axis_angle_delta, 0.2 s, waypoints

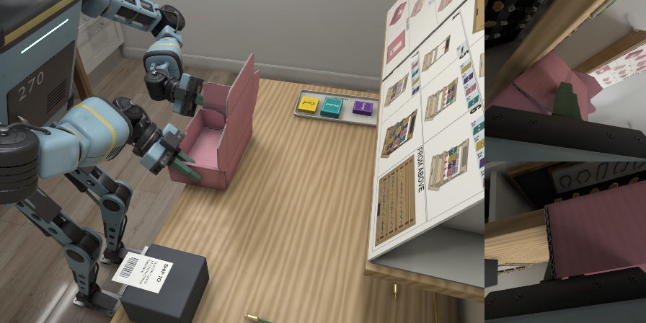R 539 -105 38, 77 -2 -63, 2 100 0, 9. L 508 134 62, 96 -28 0, 17 59 79, 0. Base. Camera 838 -690 682, -22 69 -69, 96 27 -3

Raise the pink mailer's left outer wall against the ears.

right position: 0.0 0.1 -0.1; rotation: -0.19 -0.20 0.96 0.8; gripper: 0.0
left position: 2.3 -0.2 0.5; rotation: -0.53 0.22 0.82 2.4
base: 0.0 0.0 0.0
